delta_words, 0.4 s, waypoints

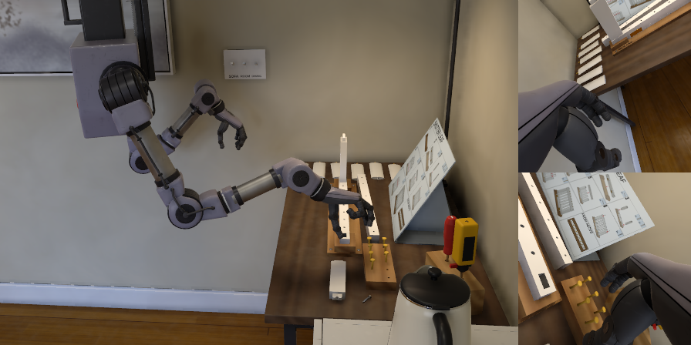R 234 741 1415, 31 92 -23, 91 -22 36, 70, tips 15 4 124, 24 89 126, 5 89 125, -11 40 66, -27 38 59. L -128 695 1994, -14 99 2, -97 -13 -20, 42, tips 15 -18 124, 23 -76 126, 5 -75 125, -13 -76 122, -34 -76 109. Base. Camera 853, -1 37 93, 100 3 0

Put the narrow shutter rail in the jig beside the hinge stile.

R left 1 away 1 tipaway 0 open 1t500500500i500500500m500500500r500500500l500500500 L left 1 tipaway 0 open 1t500501500i500500500r500500500l500500500 B500500495
